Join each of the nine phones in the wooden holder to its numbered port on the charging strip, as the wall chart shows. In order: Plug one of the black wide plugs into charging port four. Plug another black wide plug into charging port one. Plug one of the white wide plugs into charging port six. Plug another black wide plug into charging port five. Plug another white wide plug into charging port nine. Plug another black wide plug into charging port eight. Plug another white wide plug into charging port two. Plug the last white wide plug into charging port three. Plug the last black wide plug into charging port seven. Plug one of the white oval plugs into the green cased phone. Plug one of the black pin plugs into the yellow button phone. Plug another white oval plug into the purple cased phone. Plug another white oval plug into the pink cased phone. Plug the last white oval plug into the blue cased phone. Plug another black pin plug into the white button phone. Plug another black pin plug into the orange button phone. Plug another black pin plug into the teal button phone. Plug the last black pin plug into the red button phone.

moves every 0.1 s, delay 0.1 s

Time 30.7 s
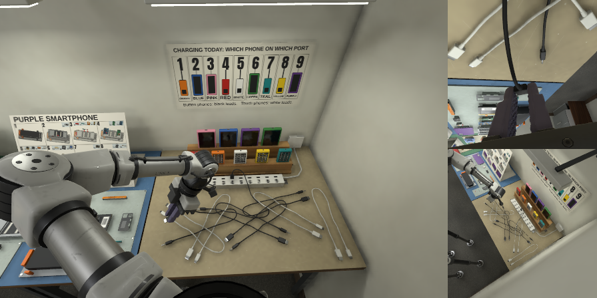C543 R461660338453584473551501414015e430568300 E497544

R521471528519476477500e482500468
R521480531522476479500
R520488533524476481500
R520496534526475483500
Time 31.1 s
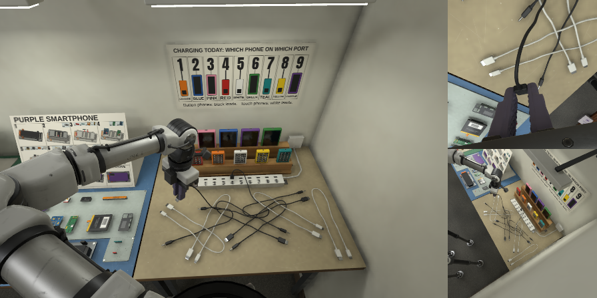C543 R470647349489599488577501436015e423567287 E497544

R520503536527475485500
R519513539529476488500
R519521541530476490500
R518529540529477493500
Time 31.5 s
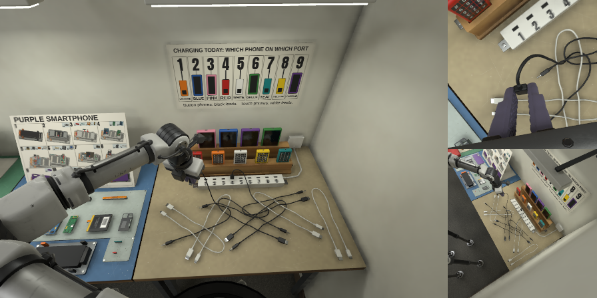C543 R478647365508596527595501468015e419579279 E497544

R517533538526479495500
R514532532521484498500
R510529526516488499500e515546508
R505524517510493500500
